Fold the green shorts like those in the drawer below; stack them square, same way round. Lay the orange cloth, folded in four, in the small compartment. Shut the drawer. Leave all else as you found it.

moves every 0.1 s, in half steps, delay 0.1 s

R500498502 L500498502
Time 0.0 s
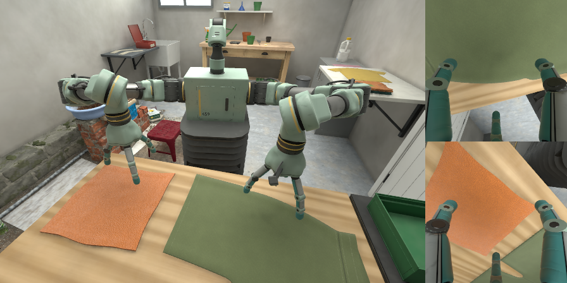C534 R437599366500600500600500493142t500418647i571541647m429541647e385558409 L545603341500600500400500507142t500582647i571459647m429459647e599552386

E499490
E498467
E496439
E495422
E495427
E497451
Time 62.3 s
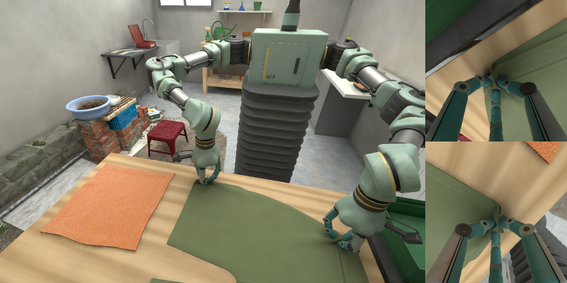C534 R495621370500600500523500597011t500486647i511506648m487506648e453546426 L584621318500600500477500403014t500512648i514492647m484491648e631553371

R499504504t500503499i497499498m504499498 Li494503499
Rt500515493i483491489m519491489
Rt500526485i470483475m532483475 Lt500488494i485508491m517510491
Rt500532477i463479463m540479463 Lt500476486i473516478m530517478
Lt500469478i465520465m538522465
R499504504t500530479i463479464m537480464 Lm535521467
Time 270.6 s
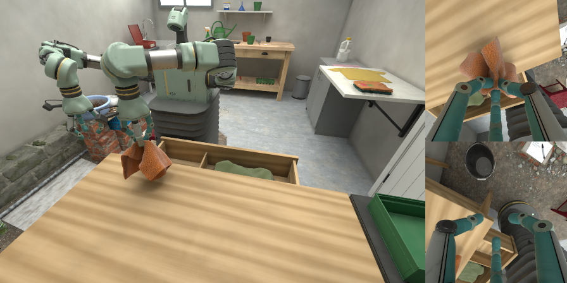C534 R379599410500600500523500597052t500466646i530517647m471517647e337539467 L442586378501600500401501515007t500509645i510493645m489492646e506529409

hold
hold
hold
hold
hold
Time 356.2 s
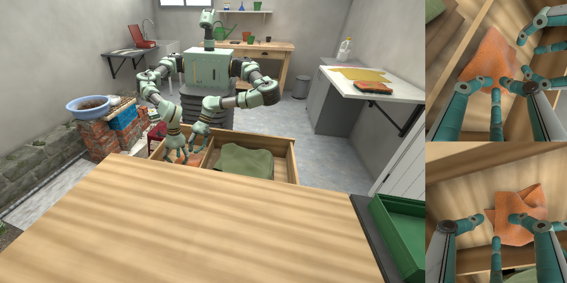C534 R459645424500600500585500553050t500467646i529517647m472517647e421574482 L475647446463583458448444435013t500515647i513492647m488493646e560575457

R507504496498514500500 L500522502e496510499
R504504499498512500500 L500518502e492508500
R504504499498510500500 L499514502e498514500
L499506502e496510501
R500500502500502500500 Le498506500
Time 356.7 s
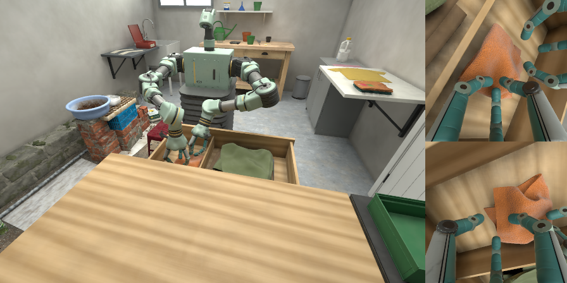C534 R461647423500600499589500545050t500467646i529517647m472517647e423575482 L475651446464583457449444435013t500515647i513492647m488493646e559577457

L500498502
hold
hold
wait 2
L499500502
L499504502
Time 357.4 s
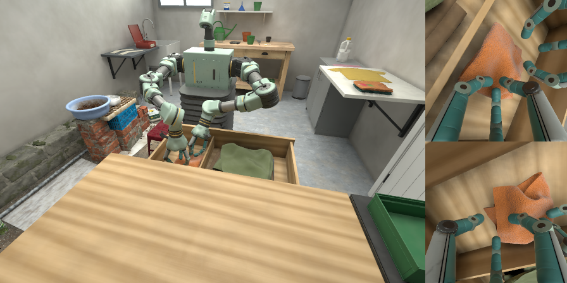C534 R461647423500600500590500545050t500467646i529517647m472517647e423575482 L475651446464583457449444435013t500515647i513492647m488493646e559577457

L499510504
L499512504
L499512504
L500510502
L500508502
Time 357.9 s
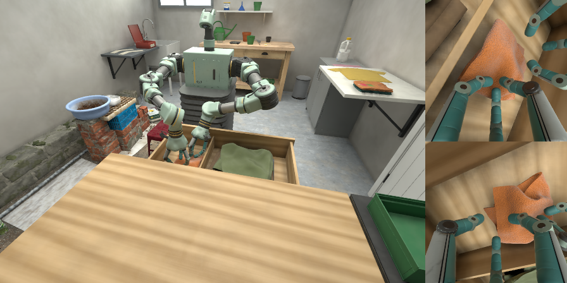C534 R461647423500600500590500545050t500467646i529517647m472517647e423575482 L475654446464583457449444435013t500515647i513492647m488493646e559579457

hold
L499504502
L499504502
L499504502e494498499
L500504502e491490498
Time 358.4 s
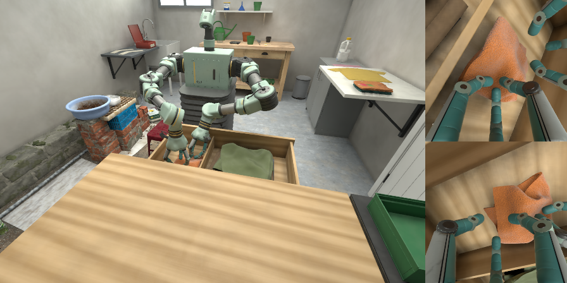C534 R461647423500600500590500545050t500467646i529517647m472517647e423575482 L475656446464583457449444435013t500515647i513493647m487493646e559580457

L500502502e489482496
L499504502e487486497
L499504502i500499500m499499501e487486497
L499506502e487484497
Li500498500e487484497
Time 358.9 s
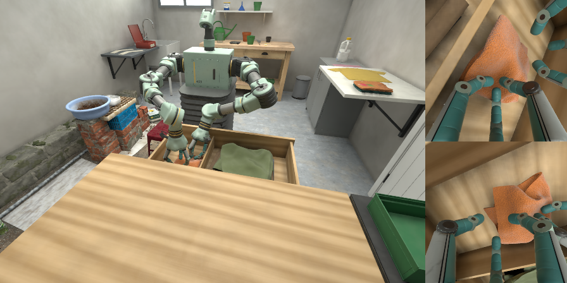C534 R461647423500600500590500545050t500467646i529517647m472517647e423575482 L475657446464583457449444435013t500515647i513494646m487494646e556576456

Lm499498501
Li501497501
hold
Li501496501m499497501
hold
R499490504 L499494502
R497476505 L499478502503500497500i501495502m498497501
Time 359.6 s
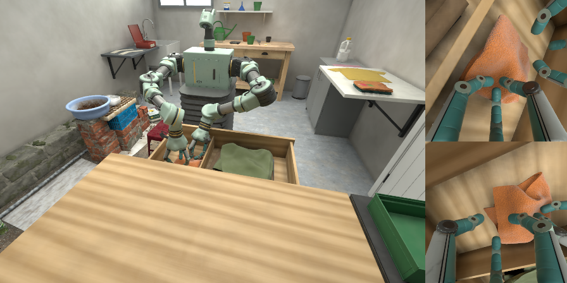C534 R461647423500600500589500545050t500467646i529517647m472517647e423575482 L475657446464583457449444435013t500515647i513494646m488493646e555574456

R494456508 L499462502508498498500
R486438509 L498452500514494497500
R479428515 L498452500516488498500i500499500m499500500
R472424519 L496458499518480500500i500502499m501501499e490468500
R464430523500496498500 L494468499519474502500i499503499e485474499
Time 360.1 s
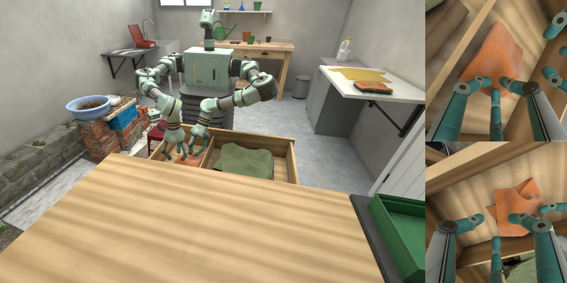C534 R458635425500600499589500545050t500467646i529517647m472517647e417567483 L474649446468587463452451427016t500515647i513490647m486491647e555567456

R453436525499492496500 L489474498521470501500e484486500
R441444528498486492500 L489478496521468501500e485496499
R430454533498484492500 L487482497521468501500i500501500m500501500e485500499
R421456533498482492500t500505500i496498500m505497500 L485480495519468502500t500508500i507497500m494497500
R416460534498482492500 L483482496519470502500t500511500i510495500m491495500
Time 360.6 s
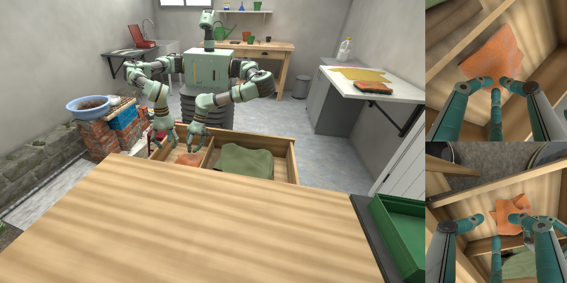C534 R445624430504600498585497553048t500468646i528516647m472516647e401560489 L472644445474592470471463412016t500516647i514492647m486492646e552564456

R414468536500484492500i496498500m505497500 L483486496519470502500
R414474536498486492500t500501500i499499500m501499499 L484490493521470501500
R417478534498488490500t500505499i493496498m508495497 L484492491521468501500
R417484534498488490500t500502500i498499500m501499500 L484492491519468502500
R419486531498490490500t500504499i494497498m506497498 L484494493519468502500
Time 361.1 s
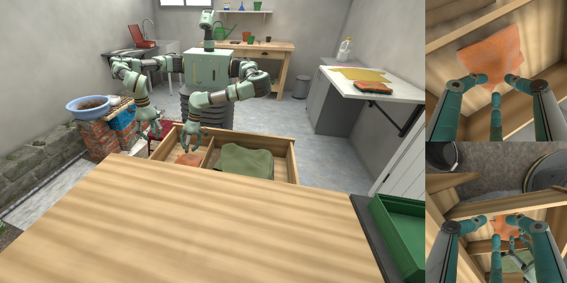C534 R427618437511599497579493561033t500475646i522513646m480511645e384558500 L469643444479596479494477403035t500526647i523487647m478487646e548565455

R421488531496490493500t500499501i501500501m497502501 L484494493517468502500
R430490526496492493500 L484496491515468501500
R443494521497492495500 L484496491513466501500
R460496515 L484498491512466499500
L484498491512464499500
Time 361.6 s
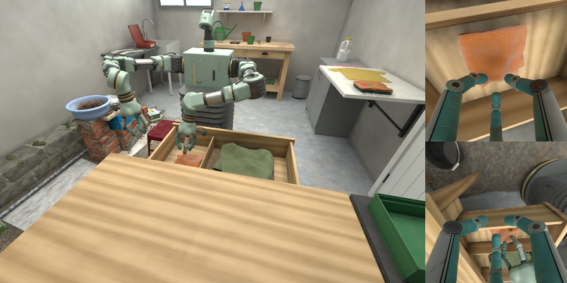C534 R413617443517598496574490566036t500474647i522513647m478513646e373559509 L465642442483597485518488402035t500526647i523487647m478487646e543567455

L483498490512466497500
L483500490510466498500
R503496503500500500500 L483500488510466498500
L481500490510464500500
L481500488510464500500
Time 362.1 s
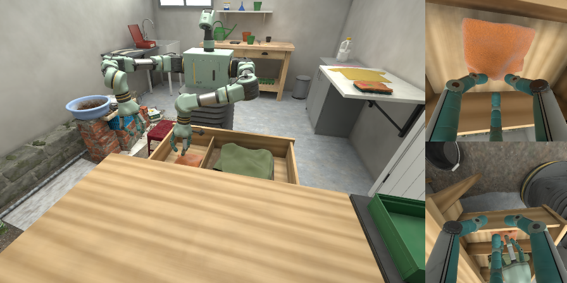C534 R412617443517598496574490567036t500474647i522513647m477513646e373559510 L461643439488599490543495410035t500526647i523487647m478487646e536569456

L481502488510464498500
R502498501 L480502486510466498500
L478502487512466497500
L478504485512464499500
L478506485510464500500
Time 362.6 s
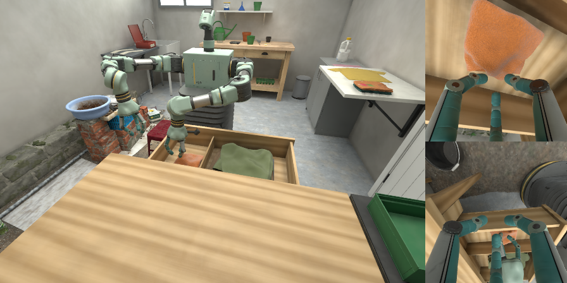C534 R412617443517598496574490567036t500474647i522513647m477513646e373559510 L456644436492600495565502424035t500526647i523487647m478487646e528571457

L480506484510466500500
L480506484510468498500
L482506486508472498500
L486506491506476499500
L490504494504484499500
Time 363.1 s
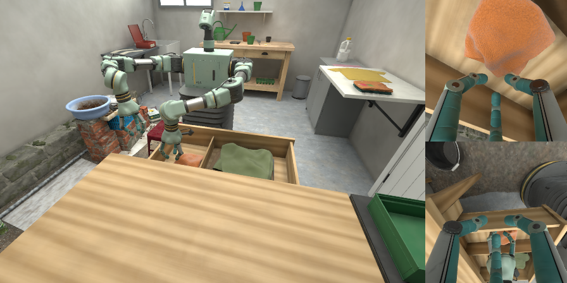C534 R412617443517598496574490567036t500474647i522513647m477513646e373559510 L451646433494600501581505441035t500526647i523487647m478487646e520574459

R502496501
hold
L502498501500498500500
hold
hold
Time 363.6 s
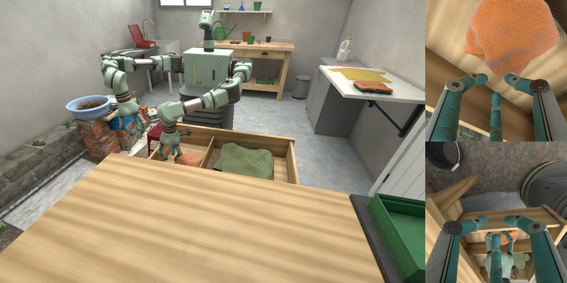C534 R412617443517598496574490567036t500474647i522513647m477513646e373559510 L451646432494600502583506445035t500526647i523487647m478487646e518575459

hold
hold
R504498501 L507496503
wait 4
R503496503 L502502501498502500500
L503508503
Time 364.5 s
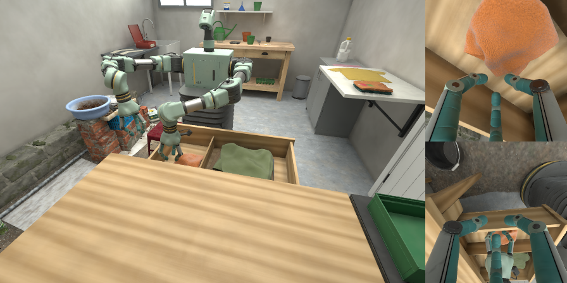C534 R412617443517598496574490567036t500474647i522513647m477513646e373559510 L451646432494600502583506445035t500526647i523487647m478487646e519575459

L505516503496504499500
L505522503495506497500
L505526503495508495500
L503528505495508495500
L505528505493508497500
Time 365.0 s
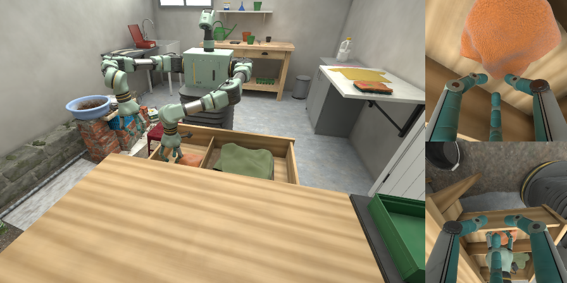C534 R412617443517598496574490567036t500474647i522513647m477513646e373559510 L451651432496600499581503441035t500526647i523487647m478487646e518577460

L505526505493506497500
L505522503495506497500
L505516503497504497500
L502508501
hold
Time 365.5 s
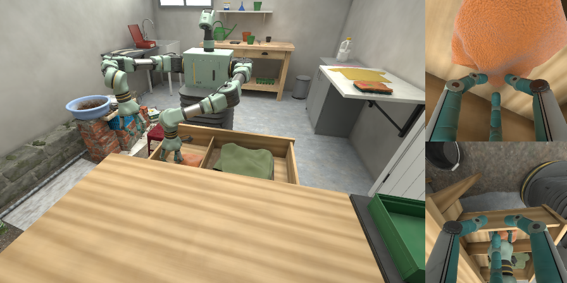C534 R412617443517598496574490567036t500474647i522513647m477513646e373559510 L452656433498600496578499438035t500526647i523487647m478487646e517580460

hold
hold
Li500499500
L502500501
L502502501
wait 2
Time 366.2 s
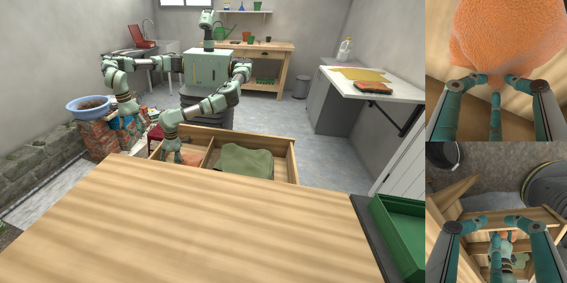C534 R412617443517598496574490567036t500474647i522513647m477513646e373559510 L452657432499600495578498438035t500526647i522487646m478487646e517580460

L503500503t500501500
hold
L502502501
L502502501
Li501499501
Li502499501
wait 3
L502502501
Lt500502501
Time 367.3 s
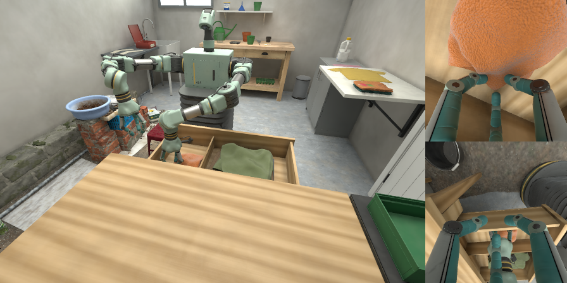C534 R412617443517598496574490567036t500474647i522513647m477513646e373559510 L452658432499600495578498438035t500526646i522487647m478487646e517580460

hold
L500502502
hold
L502504501
hold
Lt500502501
hold
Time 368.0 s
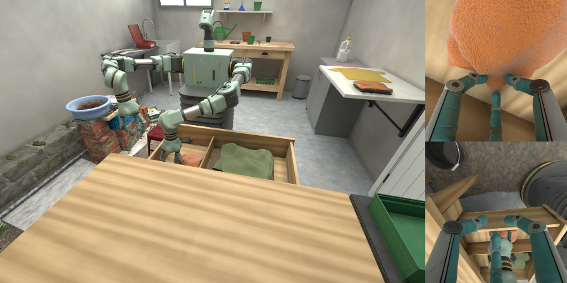C534 R412617443517598496574490567036t500474647i522513647m477513646e373559510 L452658432499600495578498438036t500526646i523487647m478487646e516581460

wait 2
Lt500496501i495503500m504502500
Lt500496500
Lt500495500i495503500m504502500
Lt500494500i495503500m504503500
L501504504i495503500m504503500
Lt500495500i495503499m504503500
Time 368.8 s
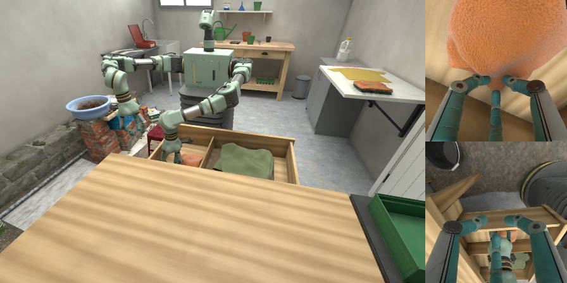C534 R412617443517598496574490567036t500474647i522513647m477513646e373559510 L452658432499600495578498438022t500519647i517490647m483490647e516581460

L501502504t500494500i494503499m504502500
Li495503500m504502500
Lt500497500i495503500m504502500
L501504504t500501500i495503500m504503500
Li495503500m504503500
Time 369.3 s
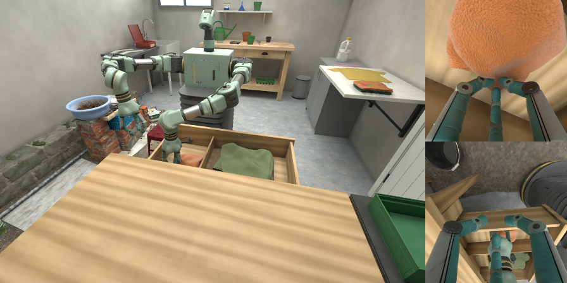C534 R412617443517598496574490567036t500474647i522513647m477513646e373559510 L452658432499600495578498438010t500515647i510494647m489493647e516581460

Li495503500m505503500
L503502503i494503499m505503500
L503502503i494504499m505503500
Li494504499m505503499
Li494503499m506503499
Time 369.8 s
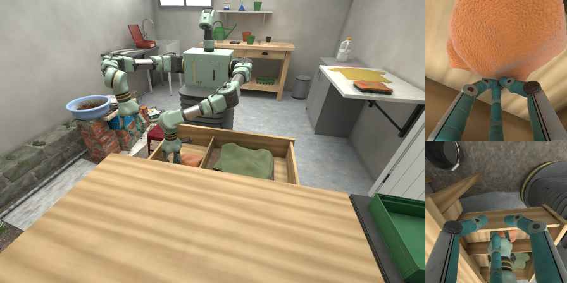C534 R412617443517598496574490567036t500474647i522513647m477513646e373559510 L452658432499600495578498438003t500516647i505497648m493497648e516581460

L503504503t500499500i496502498m504501498
Lt500486493i480511485m520510486
L503502503t500474485i468518470m532517471
L503502503t500471480i461520458m539520460
Lt500475482i462519459m538518461
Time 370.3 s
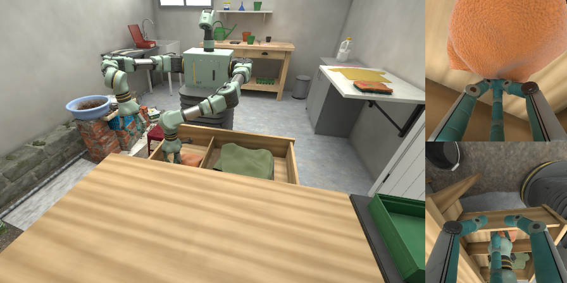C534 R412617443517598496574490567036t500474647i522513647m477513646e373559510 L452659432499600495578498438000t500508643i504500647m495500646e516581460

L502500501t500476483i462519460m538518462
L502502501
hold
hold
hold
L502502501
hold
hold
L502502501
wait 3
L502504501
hold
hold
L502498501
L502496501
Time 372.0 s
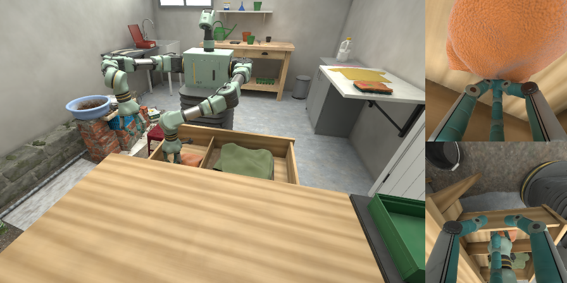C534 R412617443517598496574490567036t500474647i522513647m477513646e373559510 L452659432499600495578498438000t500508643i504500647m495500646e516581460

L502492501
L502486501
L502478501498502500500
L504472501500506500500
L506470501500508500500
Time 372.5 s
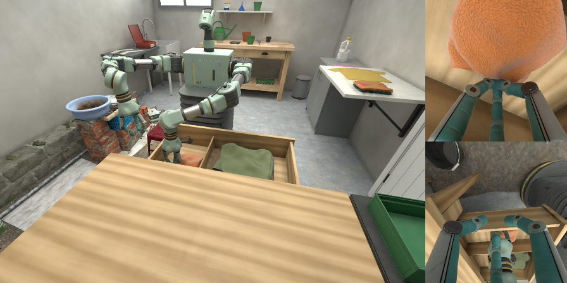C534 R412617443517598496574490567036t500474647i522513647m477513646e373559510 L452656432499600495577498437000t500508643i504500647m495500646e517579460

L510470498502510500500
L512472497502510500500
L511478495502508500500t500504503i496500499m504499500
L510484498t500503503m505500500
Lt500502503
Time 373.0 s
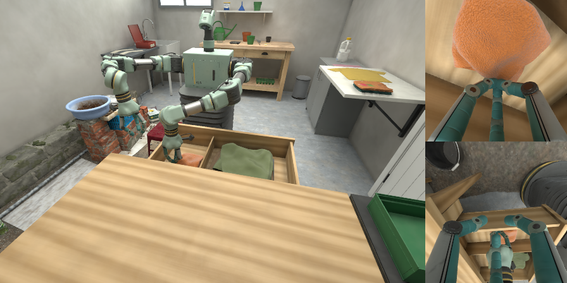C534 R412617443517598496574490567036t500474647i522513647m477513646e373559510 L454651431499600496573498432000t500511645i506499648m493499648e518576459

Lt500498501i498499498m503499498
Lt500496501
Lt500502500i505495498m496495498
L503496503500498500500t500511500i512492498m489492498
L503496505500496500500t500519500i518489499m482489499
